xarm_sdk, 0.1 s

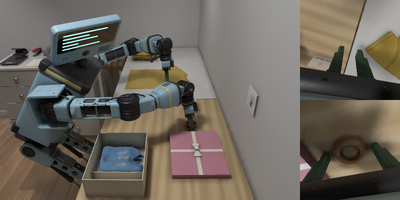R 708 -90 815, 18 -1 -98, 0 100 -1, 92. L 590 182 940, 7 -10 -99, 0 100 -10, 26. Base. Camera 569 -1177 1581, -6 87 -50, 100 4 -4
right.set_servo_cartesian([708.2, -90.0, 814.8, -179.6, 10.2, -179.7])
right.set_gripper_position(708)
left.set_servo_cartesian([589.8, 181.7, 940.3, -174.3, 3.8, -179.3])
left.set_gripper_position(201)
base.move(0.0, 0.0, 0.0)

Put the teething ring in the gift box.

right.set_servo_cartesian([708.2, -90.0, 814.9, -179.7, 10.2, -179.7])
right.set_gripper_position(677)
left.set_servo_cartesian([589.8, 181.5, 940.4, -174.3, 3.8, -179.3])
base.move(-0.2, 0.0, 0.0)
